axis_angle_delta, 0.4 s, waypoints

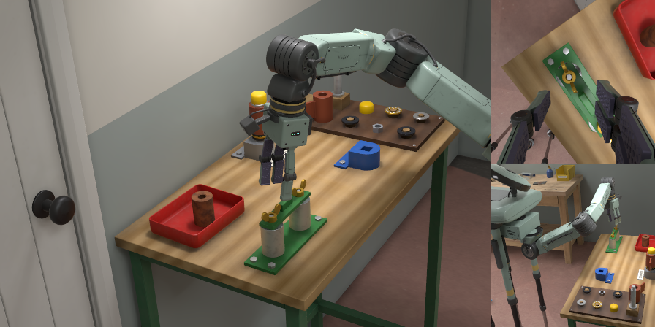R 574 388 155, 10 11 -99, 89 -45 4, 53. Base. Camera -223 1352 867, 59 -65 -47, -76 -64 -7

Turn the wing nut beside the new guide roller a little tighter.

position: -1.5 -5.5 4.8; rotation: 0.70 -0.44 -0.56 29.0; gripper: 10.0
base: 0.0 0.0 0.0
